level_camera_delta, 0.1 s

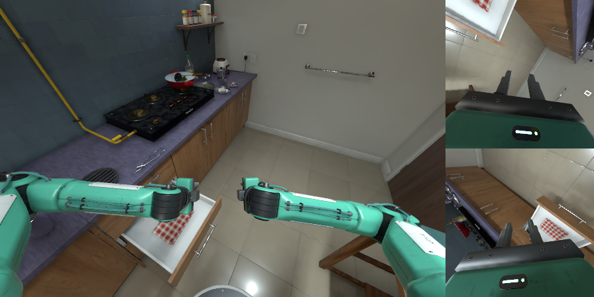R 85 540 352, -11 74 66, 5 67 -74, 34. L -107 539 349, 19 72 66, 3 -68 73, 37. Base. Head 0 42. Camera 1465, 0 67 74, 100 0 0

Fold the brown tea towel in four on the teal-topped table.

R500500500 L500500500 B480508440
